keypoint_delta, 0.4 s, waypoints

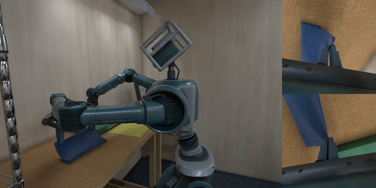R -313 342 994, -13 99 1, -89 -12 43, 2. L -407 343 799, -8 99 9, -89 -12 44, 6. Base. Camera 434, 0 14 99, 100 2 0

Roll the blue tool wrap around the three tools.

R486553507481500509474493513 L485554508482494505474497510 B500500500
